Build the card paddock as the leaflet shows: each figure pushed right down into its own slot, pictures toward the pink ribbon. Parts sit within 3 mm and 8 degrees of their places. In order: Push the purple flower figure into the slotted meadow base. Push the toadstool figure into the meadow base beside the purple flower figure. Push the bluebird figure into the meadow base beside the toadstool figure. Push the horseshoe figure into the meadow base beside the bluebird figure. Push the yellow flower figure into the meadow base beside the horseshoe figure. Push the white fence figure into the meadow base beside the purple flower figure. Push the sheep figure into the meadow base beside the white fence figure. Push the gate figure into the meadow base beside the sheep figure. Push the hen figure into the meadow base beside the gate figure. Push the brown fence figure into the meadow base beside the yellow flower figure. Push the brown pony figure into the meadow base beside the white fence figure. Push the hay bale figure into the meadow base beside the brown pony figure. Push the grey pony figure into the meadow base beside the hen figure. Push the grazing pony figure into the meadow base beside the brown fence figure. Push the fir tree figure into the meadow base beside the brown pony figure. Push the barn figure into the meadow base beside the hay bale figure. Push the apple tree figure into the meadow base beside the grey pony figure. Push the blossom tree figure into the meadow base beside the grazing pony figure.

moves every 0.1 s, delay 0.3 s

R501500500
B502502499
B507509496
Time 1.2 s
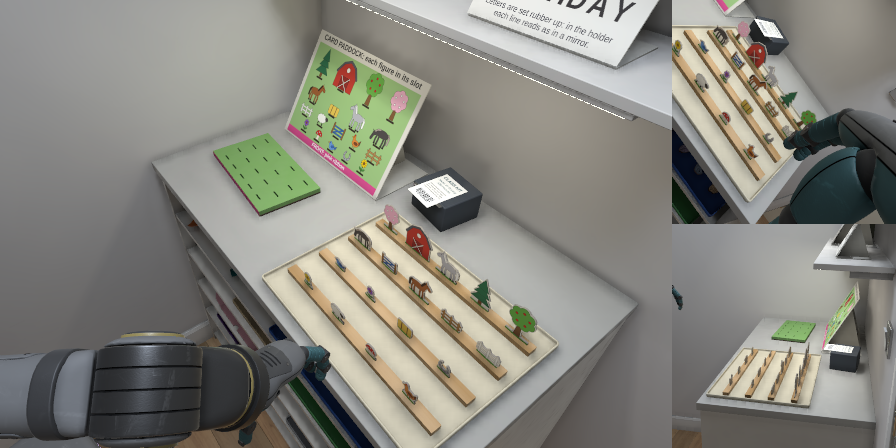C543 R481620312500600500566500576081t513490603i518589604m503589605e390588290

B515518491
B523528486
R500500504 B530536482
B536544479
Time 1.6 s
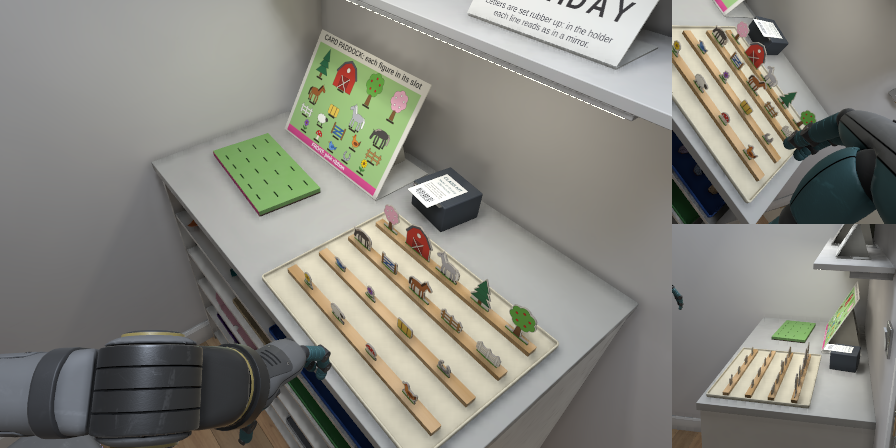C543 R481620313500600500566500575081t513490603i518589604m503589605e390588292

B540549477
B544553475
B546555473
B547556472
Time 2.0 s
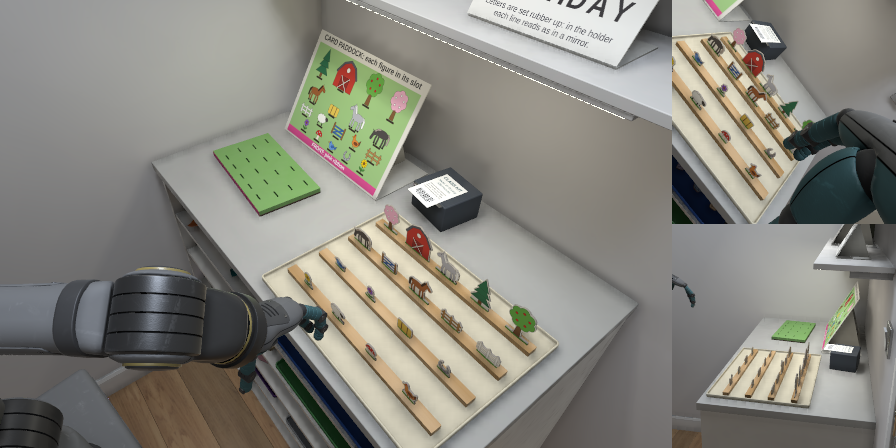C543 R479620328500600500570500572081t513490603i518589604m503589605e387588309

B545555473
B543552475
B539547477
B533540480
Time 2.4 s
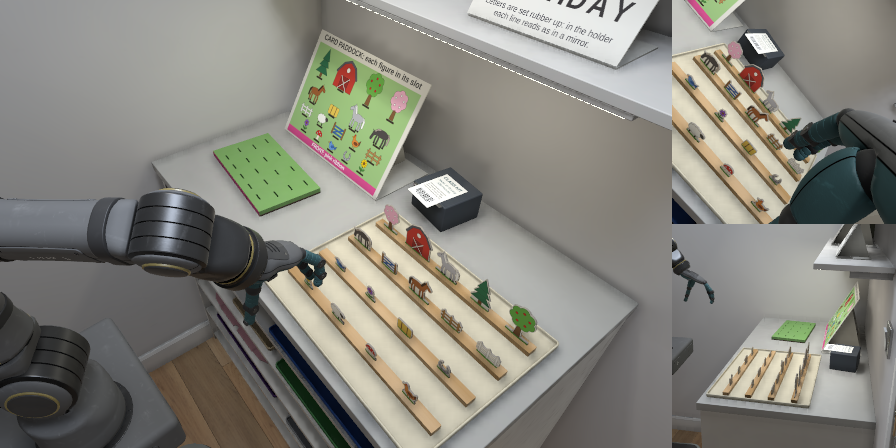C543 R478620349500600500575500566081t513490603i518589604m503589605e385588336

B526532484
B519524489
B512515493
hold
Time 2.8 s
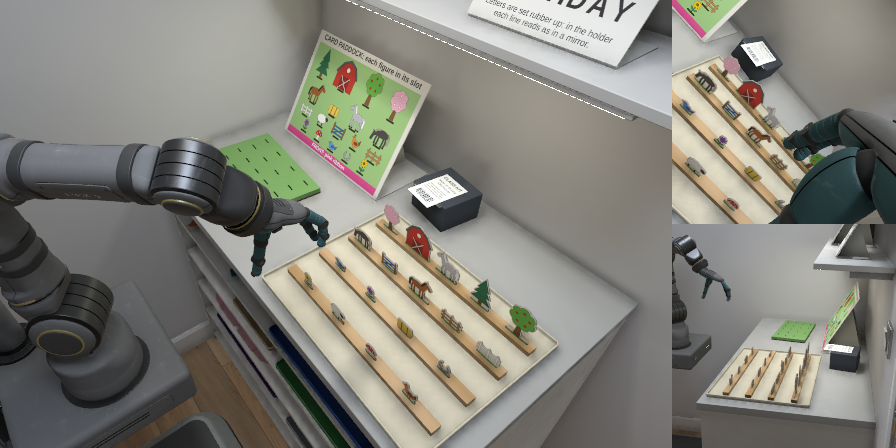C543 R478620367500600500579500562081t513490603i518589604m503589605e384588360

hold
hold
hold
hold
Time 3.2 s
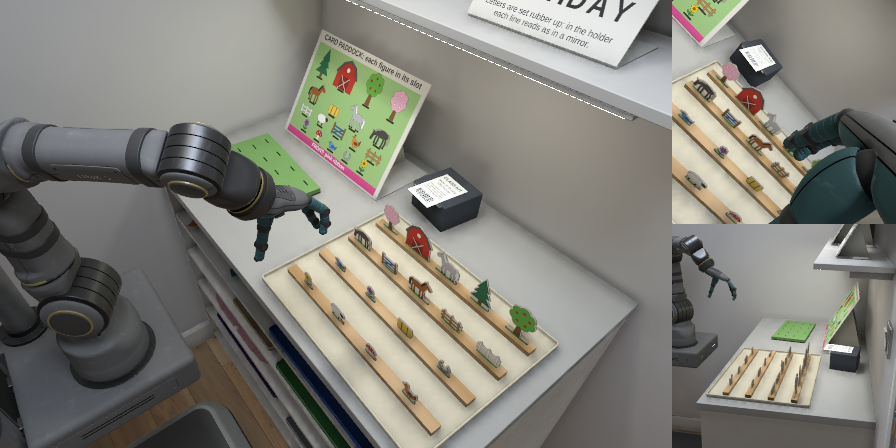C543 R479620371500600500580500560081t513490603i518589604m503589605e385588369

hold
hold
R506503504
R521510513499500499500
R542524529498500498500
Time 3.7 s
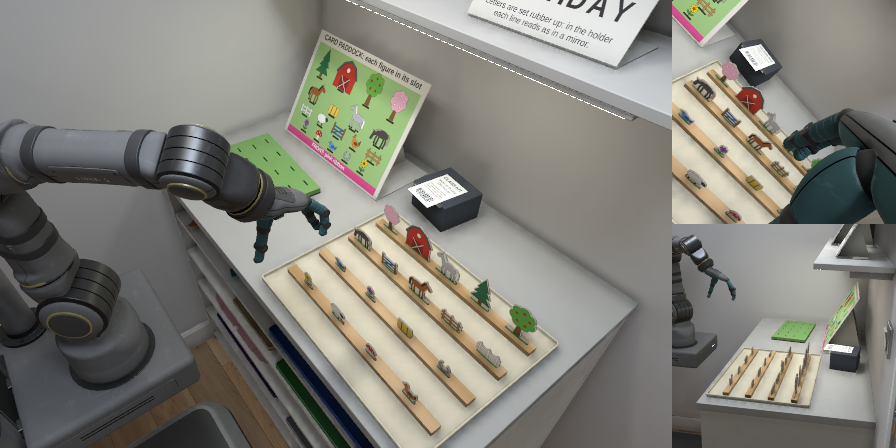C543 R479620371500600500580500560081t513490603i518589604m503589605e385588369

R562539546498500497500
R571552560500500496500
R568556565504500495500e554506507
R554551559506501495500e546508503
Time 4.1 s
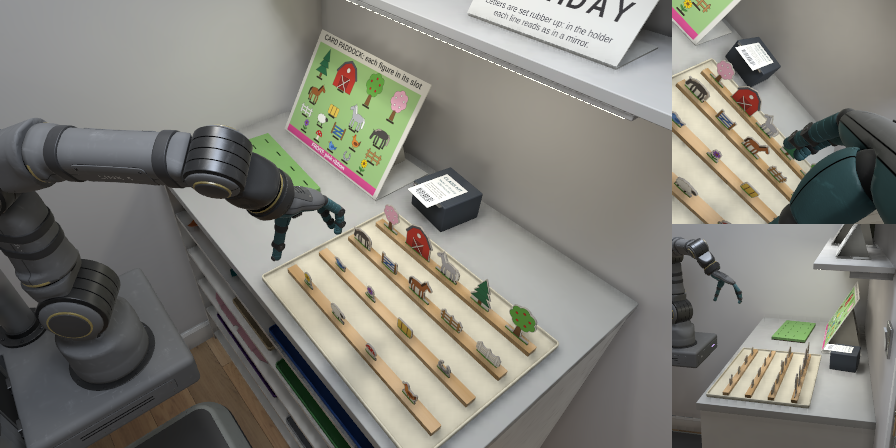C543 R486624376501600499580500560081t513490603i518589604m503589605e389587369

R535535542507501496500e531507498
R518518523
R507507510
hold
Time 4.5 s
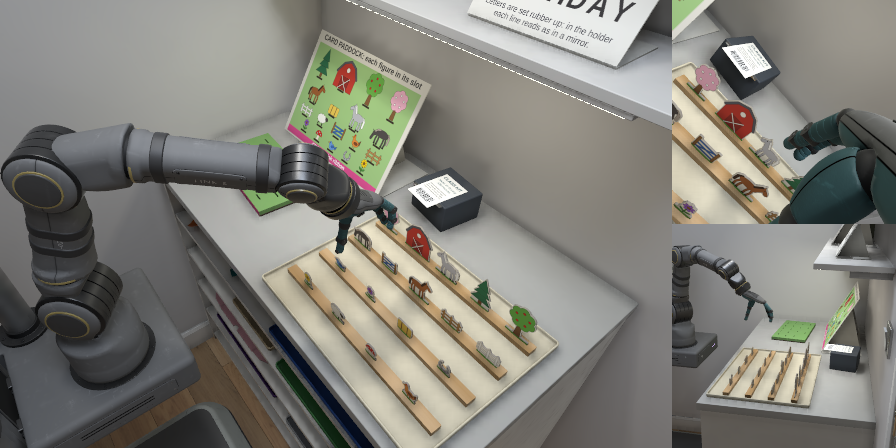C543 R507642397505600502580495560081t513490603i518589604m503590605e407589372

hold
R500500500
hold
R500504500e499505500
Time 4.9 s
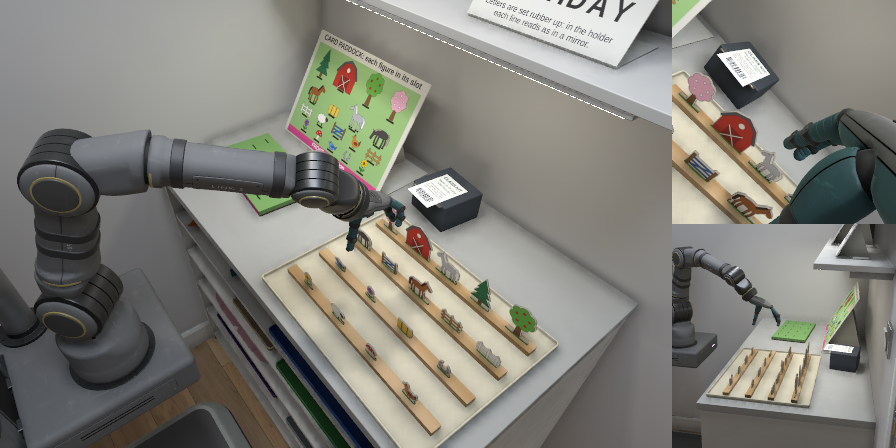C543 R510645401507600505580492559081t513490603i518589604m503590605e411590372

R500512500e499513500
R501521500e499521500
R501524500e499525500
R501521500e500522500
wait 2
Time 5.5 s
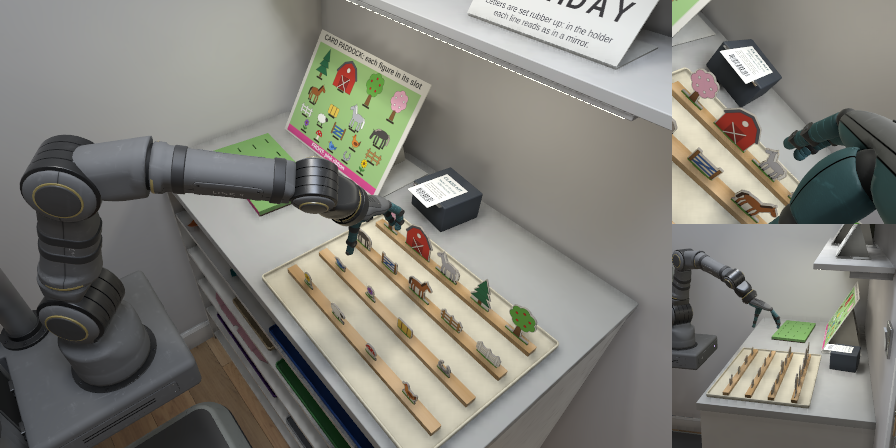C543 R510648401507600505580492559081t513490603i518589604m503590605e411593372

hold
hold
R500501500
hold
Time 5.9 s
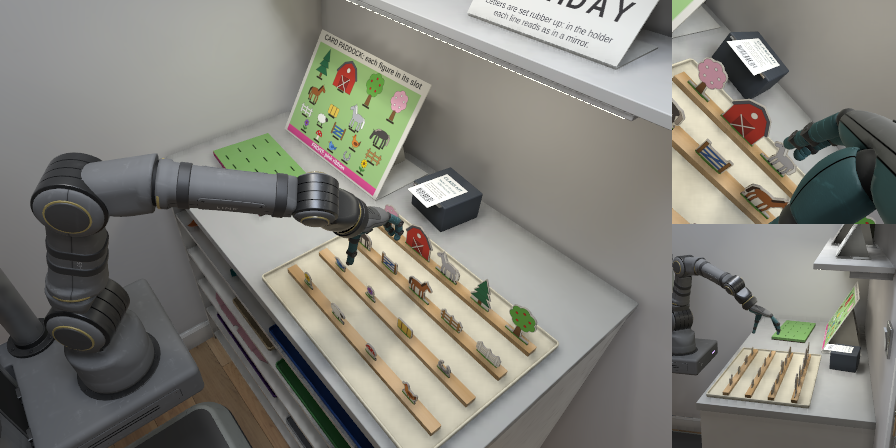C543 R510653401507600505580491559081t513490603i518589604m503590605e411599372

R500502500t500502501i500498501m500497500
R500509500t500508501i500492501m500492500
R501519500t500511501i500489501m500488500
R501532500t500513500i500488500m500488500
R501541500t500511500i500489500m500488500
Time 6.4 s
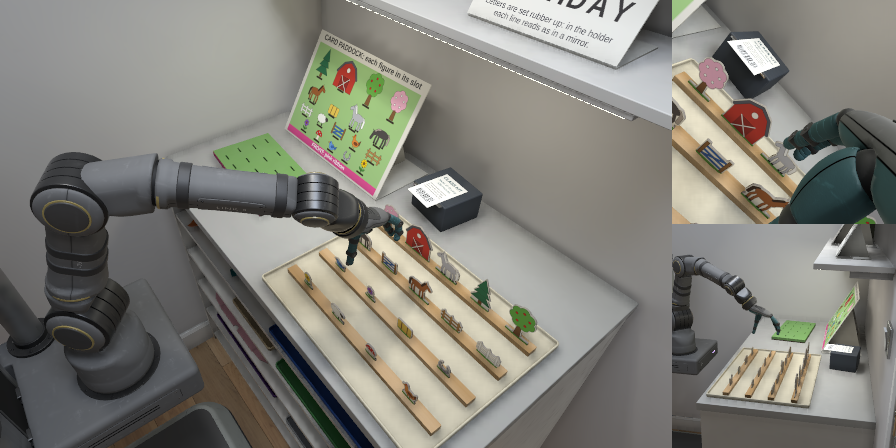C543 R510654401507600505580492559081t513490603i518589604m503589605e411599372

R500545500t500512500i500489500m500488500
R500542499t500514500i500489500m500488500
R500533499500501499500t500512500i500489500m500488500
R500523499t500511500i500488500m500488500
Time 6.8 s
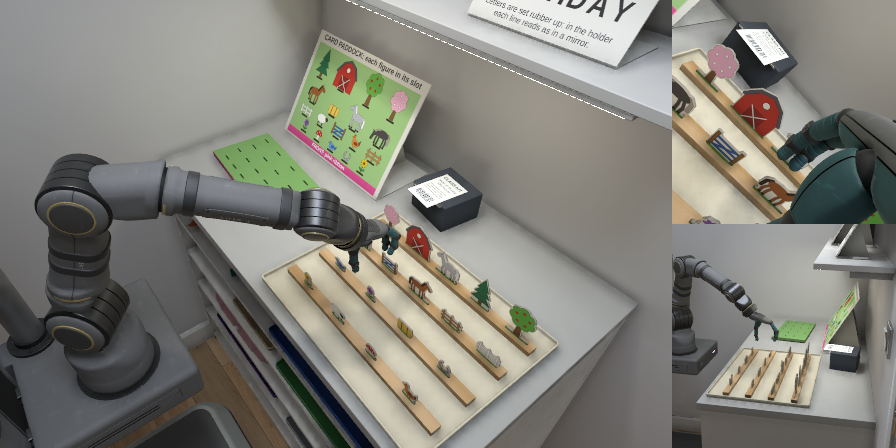C543 R510662401507600505580492559057t513504604i518574605m503574605e413600371

R500513500i500494500m500495500
Rt501508498i500493498m500497499
Rt500501500i500497500m500498500
Rt500501500i500499500m500499500
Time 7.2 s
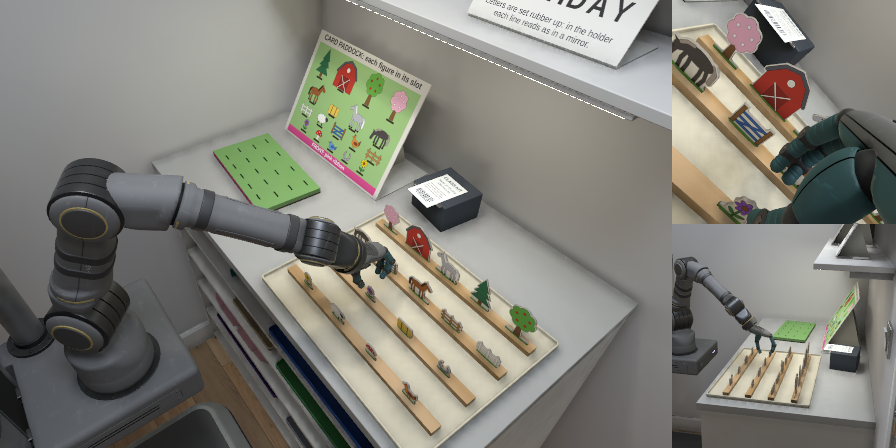C543 R510675401507600505580491559028t513519605i518560606m504559605e416601371

Rt501513496i500492497m500495498
Rt500501500i500499500m500497500
R501505500t500506498i500496499m500498499
R501513500t501514494i499490497m500495498
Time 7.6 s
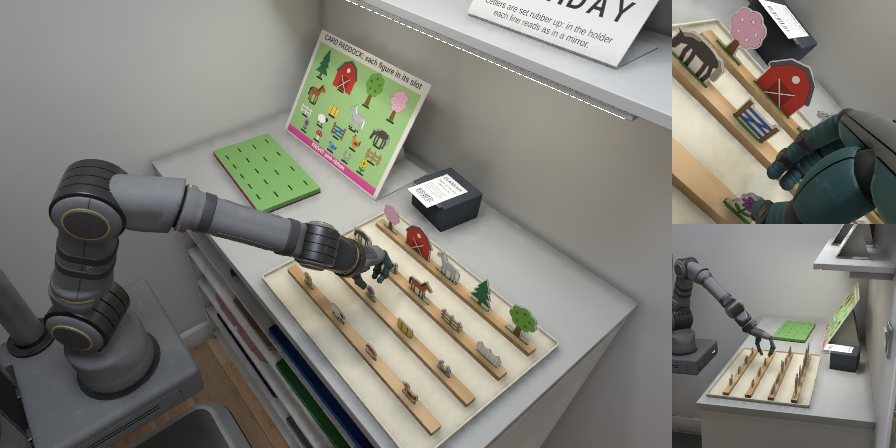C543 R510676401507600505580491559019t513523604i518554605m504556605e416601371

R501518499t500501500i500499500m500499500
R500518499t501507498i500496499m500497500
R500513500t499489504i501507502m500503502
Rt499489503i500507502
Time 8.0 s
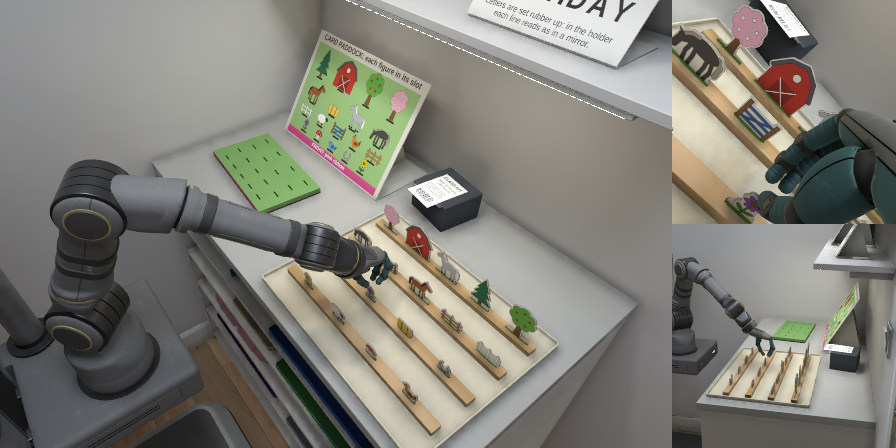C543 R510679401507600505580491559000t514536600i517546603m504550603e418602370

Rt499488503i500507502
Rt500496501i500502501
hold
Rt500502500i500498500
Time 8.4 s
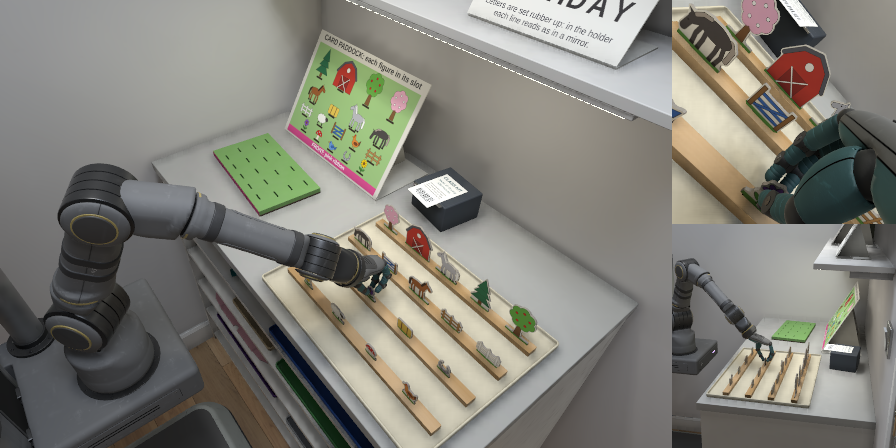C543 R510683401507600505580491559010t513529604i518551605m504552605e419602370

Rt500506500i500494500m500495500
Ri500494500
Rt500505500i500493500m500495500
Rt500505500i500493500m500495500
Rt500505500i500494499m500495500
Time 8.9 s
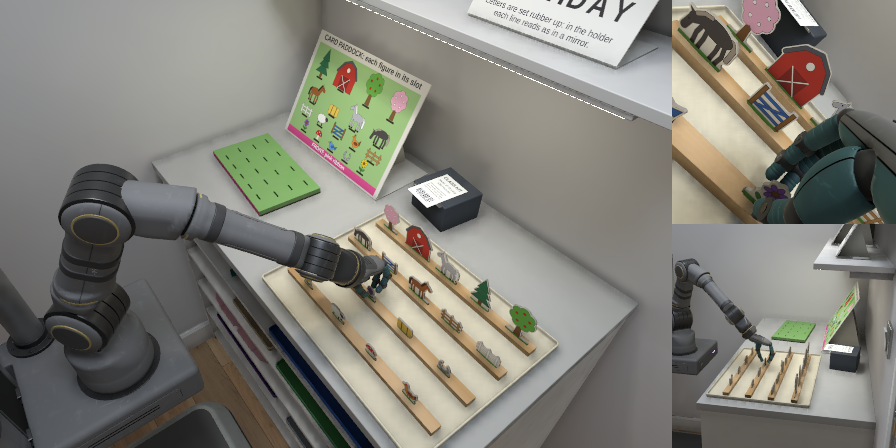C543 R510683401507600505580491559013t513526605i518552606m504552605e419602370

Rt500505500m500495500
Rt500504498i500496498m500499499
Rt501509496i499493497m500499498
Rt501514494i499490496m500497497
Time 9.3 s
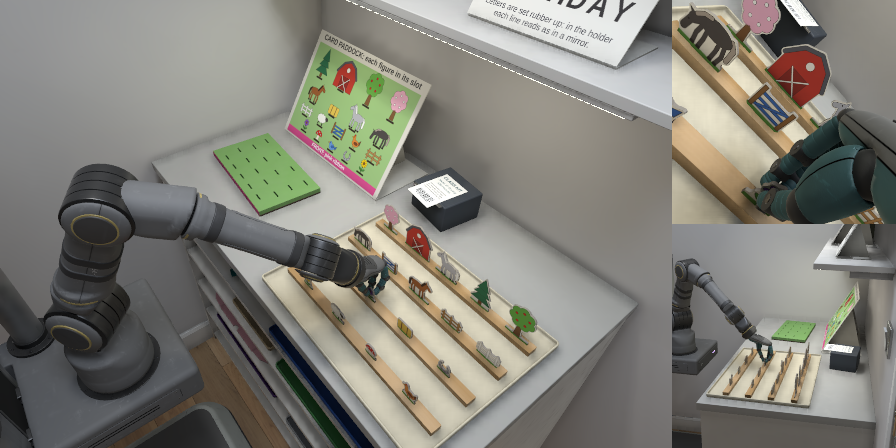C543 R510683401507600505580491559001t513532605i518545606m503546606e419602370

hold
hold
hold
R500498500
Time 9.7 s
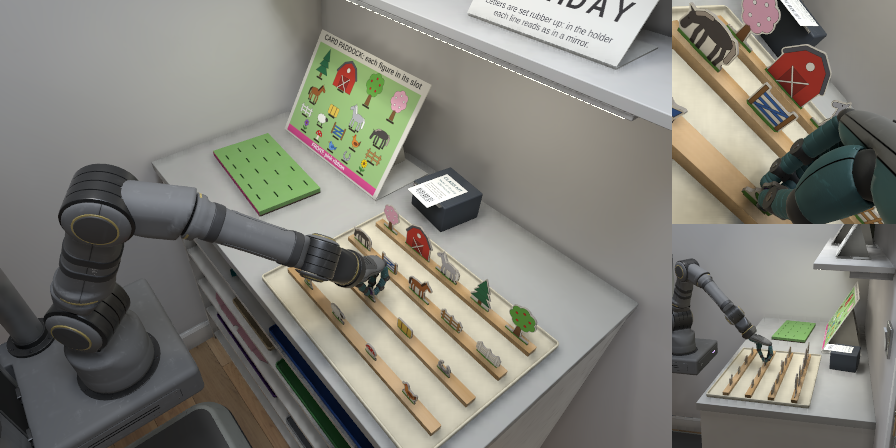C543 R510683401507600505580491559000t513533604i518544605m503545605e419602370

R500495500
R500490500
R501485500
R500483500
R500484500
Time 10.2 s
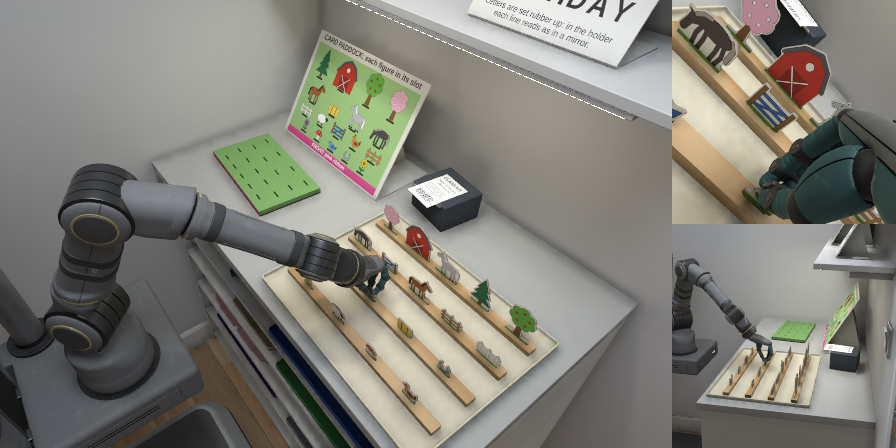C543 R510682401507600505580491559000t513533604i519543606m503545605e419602370

R500488500
hold
hold
hold
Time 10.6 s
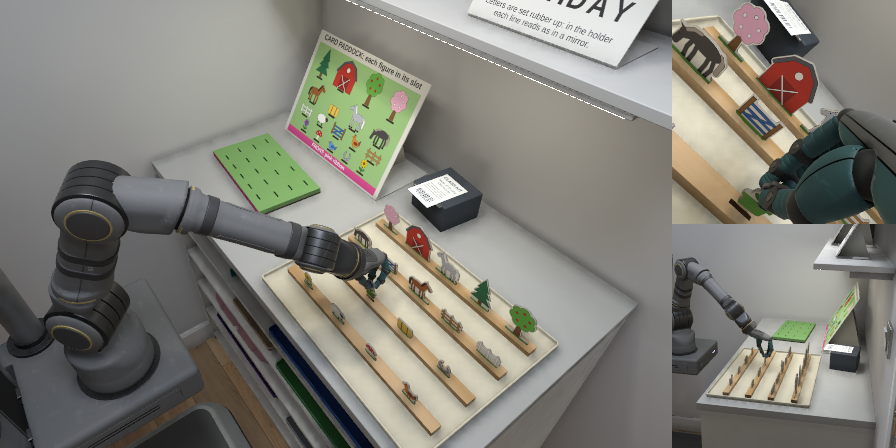C543 R510677401508600505580491559000t512533604i519543605m503545605e417601370

R500499501
R499495506500501500500
R497489514
R493484527
R490483540500501500500
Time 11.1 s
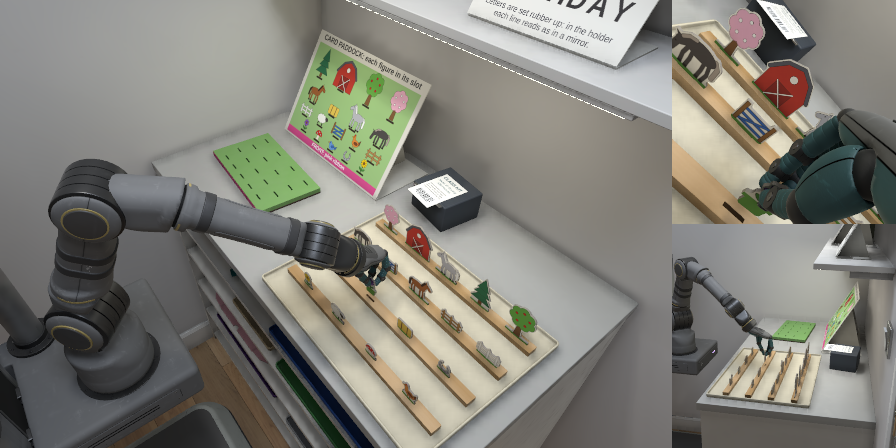C543 R510676401508600505580491559000t512533604i519543605m503545605e416601371

R487484553
R485486561500502501500t503513495
R484490566500502501500
R483493567500502500500
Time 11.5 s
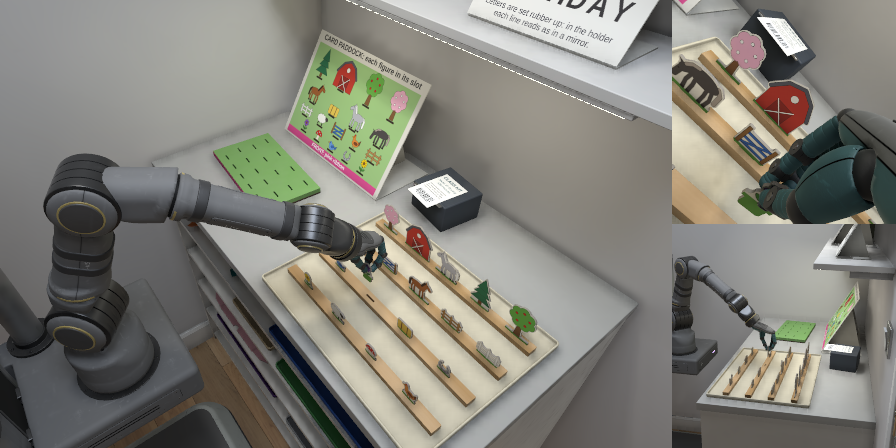C543 R507671410508600505581491558000t512533604i519543605m503545605e412600374

R482496568500502500500
R481499568501502500500
R479500567501502500500
R477501566501502500500
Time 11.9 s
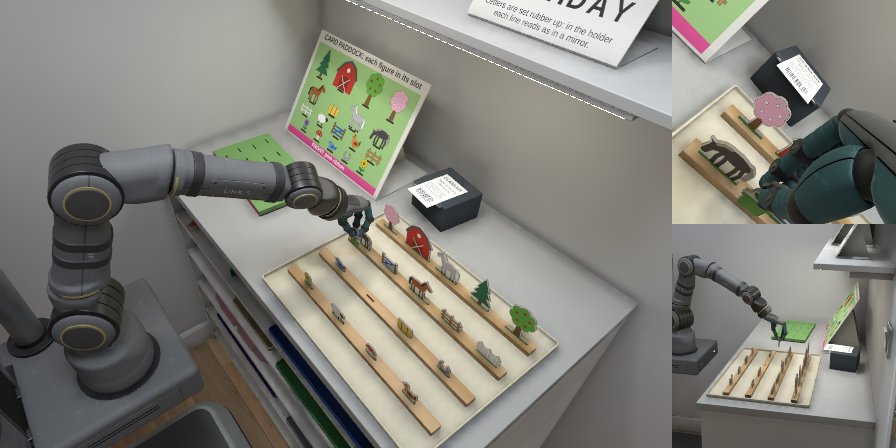C543 R502668429507600504582492556000t513533604i519543605m503545605e411600378

R473502564500502500500
R470503563500502500500
R466503561500502500500
R463503559501502500500
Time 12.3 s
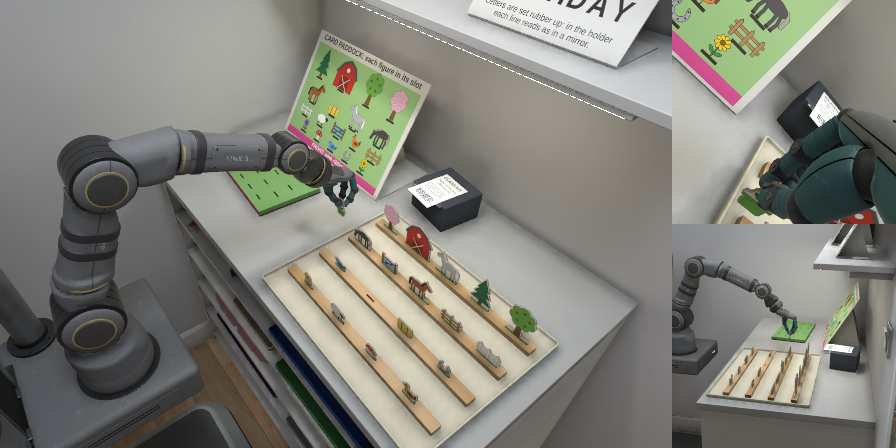C543 R495667452507600505583492555000t513533604i519543605m503545605e412601386

R460504556501502500500
R457505554501502500500
R453506551
R450506548501502500500
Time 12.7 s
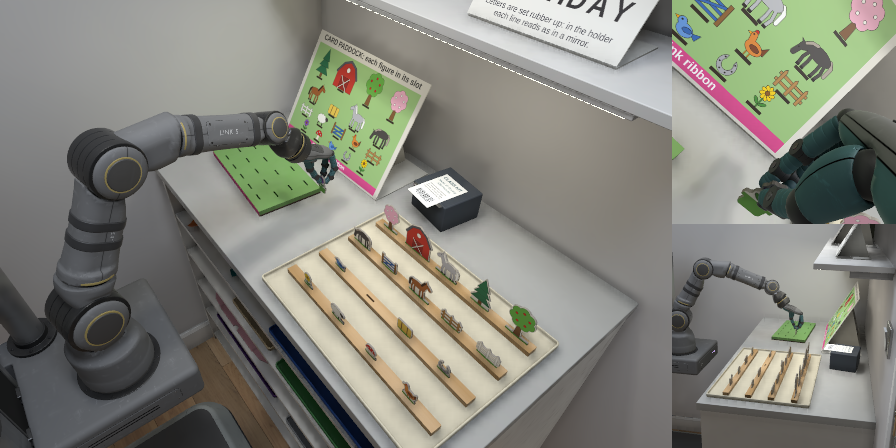C543 R483668473507600504585492553000t513533604i519543605m503545605e411604396

R448506545500502500500
R446506543500502500500
R444506541500502501500
R443506538
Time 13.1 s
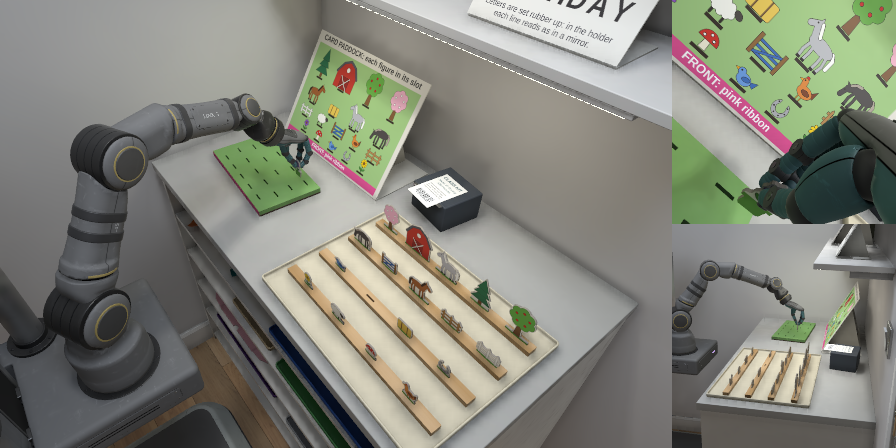C543 R467670490507600505586492551000t513533604i519543605m503545605e407607405

R442506537501502500500
R443506537
R444506536500502500500
R448506534
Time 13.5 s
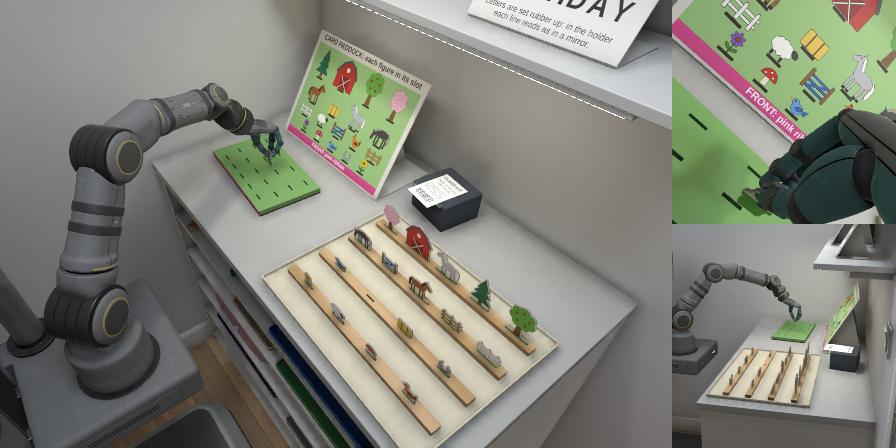C543 R448673504506600504587492549000t513533604i519543605m503545605e401612413

R455506529500501501500
R463506523
R476507514501501500500
R487507507
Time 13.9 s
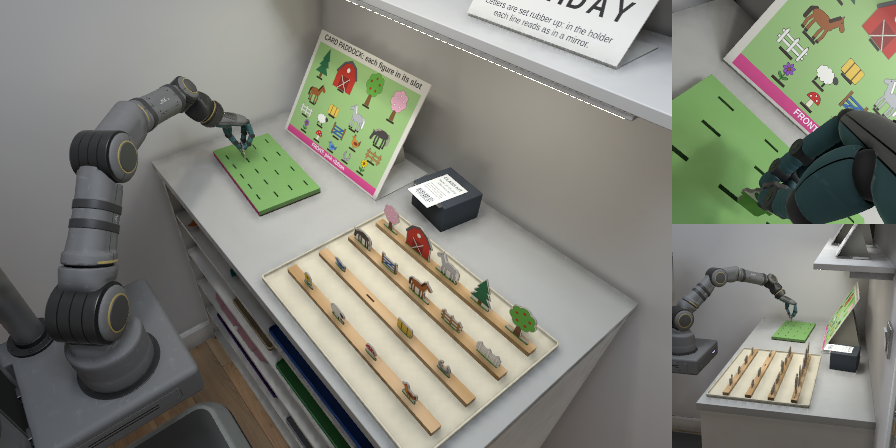C543 R429675516507600504588492547000t513533604i519543605m503545605e395620422

R496505503
hold
hold
R501500499
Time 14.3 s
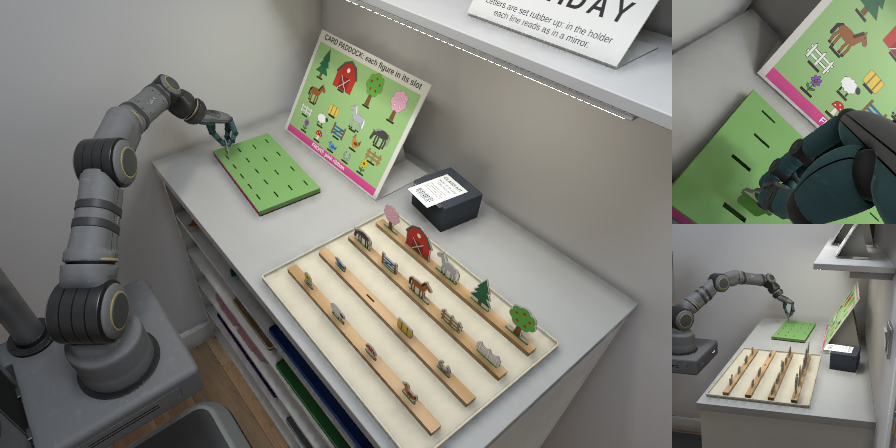C543 R418677522507600504589492546000t513533604i519543606m503545605e391627427

hold
Rt502513495i498490496
hold
R501501499500499500500
R501504498
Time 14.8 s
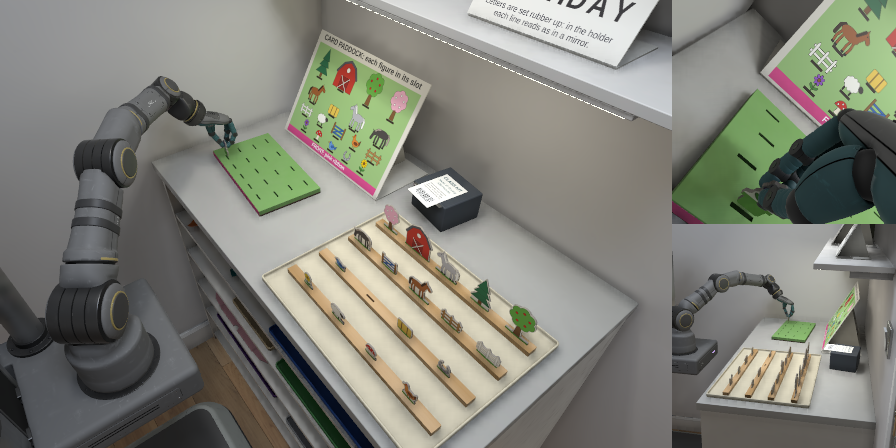C543 R418678522507600505589492546000t513533604i519543606m503545605e391627427

R500506498501498499500
R500506498
R500507498
R501507499
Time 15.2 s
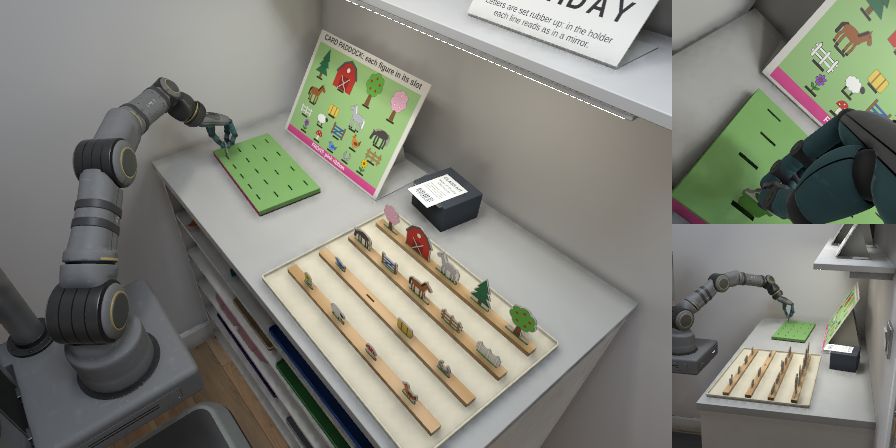C543 R418679522507600505588492546000t513533604i517543606m503545605e391627427

R501507499
R501499499
hold
hold
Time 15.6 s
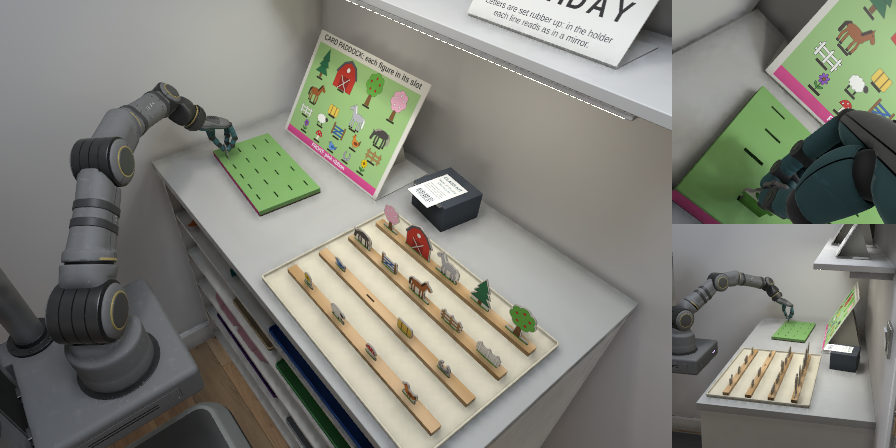C543 R418681522508600506588490547000t513533604i517543606m503545604e390625426

hold
hold
hold
R501499500
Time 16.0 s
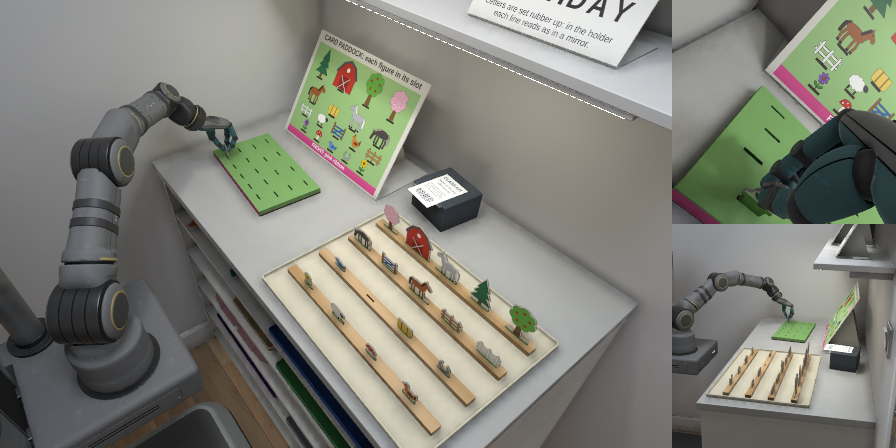C543 R418681522508600506588491547000t513533604i517543606m503545605e390625426

R501493500
R501488500
R501488499
hold
R501497499
hold
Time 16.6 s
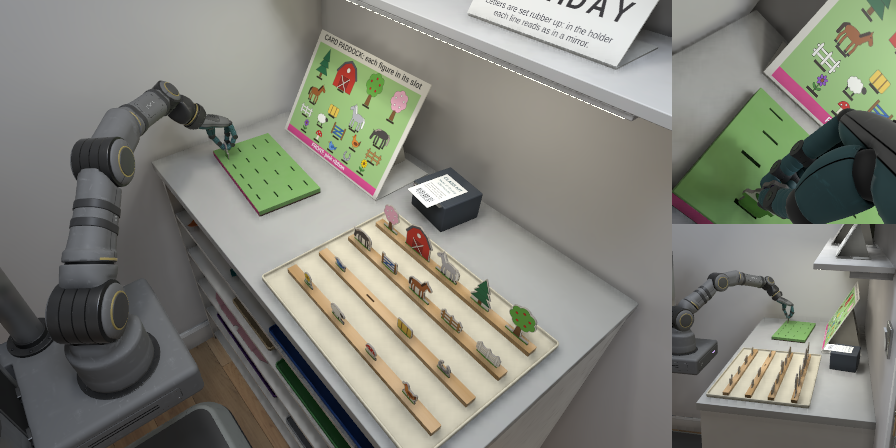C543 R418679522508600506588491547000t513533604i517544606m503545605e390625426

hold
hold
hold
R501499499
hold
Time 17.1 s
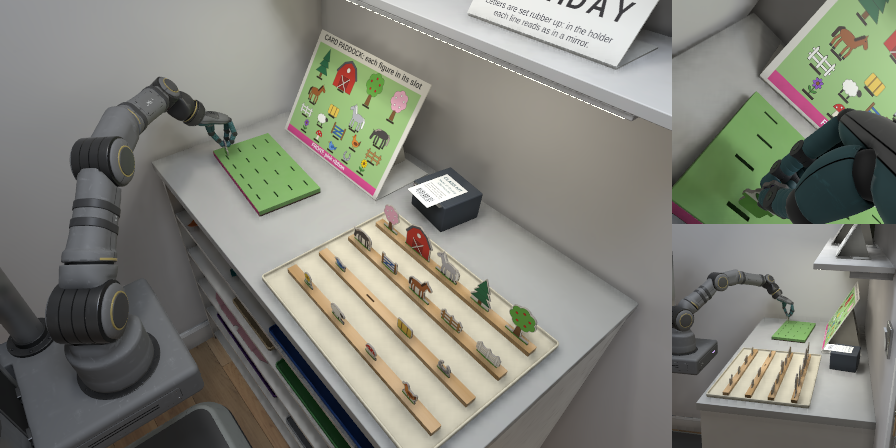C543 R418677522508600506588491547000t513533604i517544606m503545605e390625426

Rt501513495m501497499
R501499499
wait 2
R501501499
R501503500502500501500
R500505500503499502500
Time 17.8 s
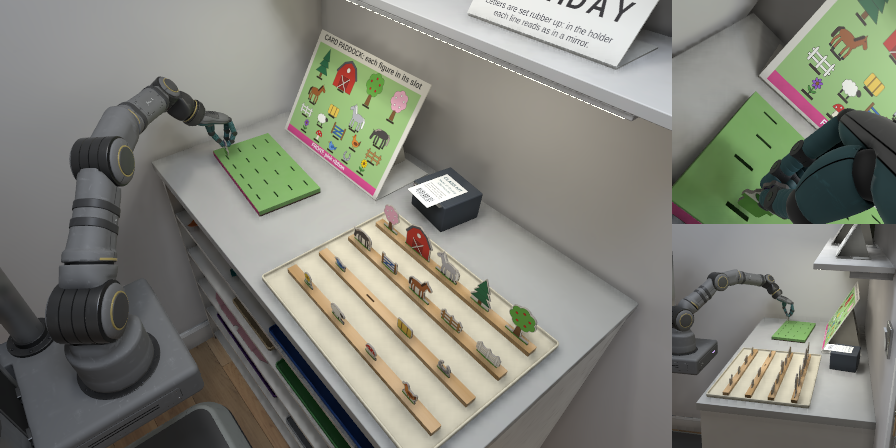C543 R418677522508600506588491547000t512533604i517543606m504546605e390625426

R500506499503499502500
R500506499
R501507499501499501500
R501507499
